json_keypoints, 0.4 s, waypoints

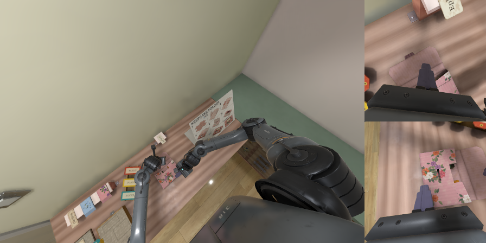R 253 -40 41, 0 59 -80, 100 1 0, 0. L 404 -18 51, 16 -21 -97, -61 -79 7, 0. Base. Camera 207 -41 923, 33 -29 -90, -65 -76 0
{"right": {"points": [253.9, -111.0, 137.2, 243.3, -39.8, 40.7, 263.3, -39.6, 40.7]}, "left": {"points": [384.9, 6.8, 166.5, 397.7, -25.9, 51.3, 410.0, -10.2, 50.0]}, "base": [0.0, 0.0, 0.000]}

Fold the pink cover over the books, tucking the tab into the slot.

{"right": {"points": [252.0, -110.5, 128.9, 241.5, -40.2, 31.7, 261.5, -40.0, 31.7]}, "left": {"points": [406.7, 10.7, 163.7, 419.2, -33.0, 52.2, 435.4, -21.4, 51.2]}}
